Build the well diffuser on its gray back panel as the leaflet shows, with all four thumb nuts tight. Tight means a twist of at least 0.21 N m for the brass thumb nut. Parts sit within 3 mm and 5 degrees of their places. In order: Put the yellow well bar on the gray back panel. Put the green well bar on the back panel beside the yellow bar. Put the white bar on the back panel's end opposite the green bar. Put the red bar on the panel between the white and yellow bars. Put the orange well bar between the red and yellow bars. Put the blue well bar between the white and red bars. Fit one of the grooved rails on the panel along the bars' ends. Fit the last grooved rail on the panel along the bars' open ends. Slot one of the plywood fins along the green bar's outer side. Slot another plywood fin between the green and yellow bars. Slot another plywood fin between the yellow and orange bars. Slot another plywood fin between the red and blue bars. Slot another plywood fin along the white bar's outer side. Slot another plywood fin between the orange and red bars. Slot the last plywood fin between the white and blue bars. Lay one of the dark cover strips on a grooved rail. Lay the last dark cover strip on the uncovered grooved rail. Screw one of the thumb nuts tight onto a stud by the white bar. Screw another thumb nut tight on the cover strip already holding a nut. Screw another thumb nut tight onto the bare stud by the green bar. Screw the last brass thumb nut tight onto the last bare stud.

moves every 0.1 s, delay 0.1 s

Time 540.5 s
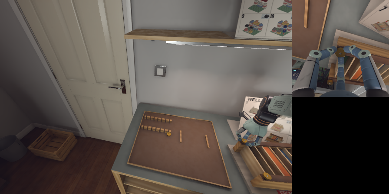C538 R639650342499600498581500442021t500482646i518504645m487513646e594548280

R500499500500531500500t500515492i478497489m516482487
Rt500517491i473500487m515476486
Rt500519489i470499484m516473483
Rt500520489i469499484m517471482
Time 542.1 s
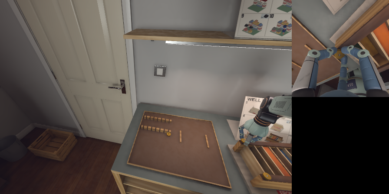C538 R639650342499600499519499402018t500482645i514503644m494518644e594548279

Rt501522488
Rt501517491i480502491m514473484
Rt500506498i494500498m503490497
Rt500499500i501501500m499500500
Rt500497500i502502500m496501500
R498499500t500495500i503504500m494501500
Rt500492500i506508501m488502501
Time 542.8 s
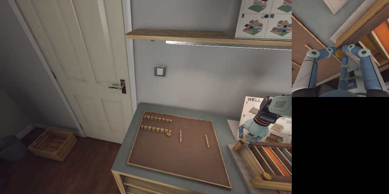C538 R639650342499600499518499402027t500478646i519505645m490520644e594548280

Rt500495501i506509501m485497502
Rt500497501i505510502m488495502
R500499500i502505501m494494501
R500496500i500501501
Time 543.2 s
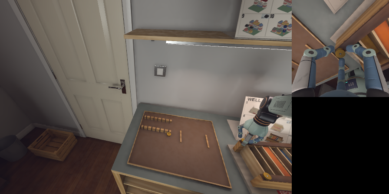C538 R639649342499600499517499402039t500473647i524514646m477516646e594548280

R500492500
R500490500m500499500
R500489499
R500487499
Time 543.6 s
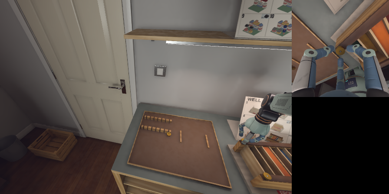C538 R639645342499600499517499402038t500473647i524513647m477514646e593546278

R500486500
R500491500
hold
R500500501
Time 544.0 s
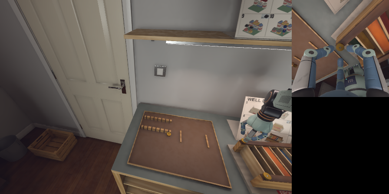C538 R639642342499600499517499402038t500473647i524513647m477514646e593545278

hold
R499500500t500497500i502502500m497501501
R492501501500498500500
R484503504501495500500m497501500
